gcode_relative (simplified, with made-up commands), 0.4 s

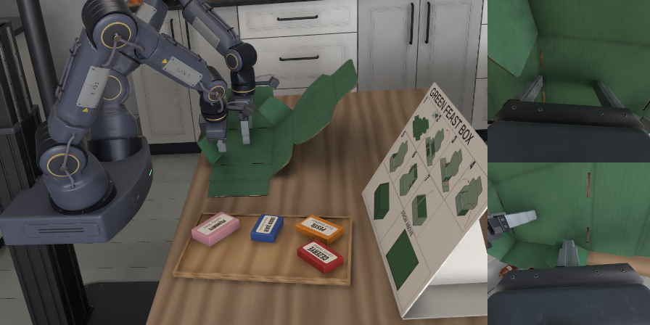R 393 30 44, 0 39 -92, 0 -92 -39, 0. L 447 187 15, 0 0 -100, 0 -100 0, 100. Base. Camera 615 -1375 699, -11 89 -45, 99 8 -8

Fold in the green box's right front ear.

T1 G91 G1 X20.2 Y-66.7 Z1.3 A4.6 B-0.1 C0.0 S0.2
T2 G91 G1 X0.0 Y0.0 Z0.0 A0.0 B0.0 C0.0 S99.7
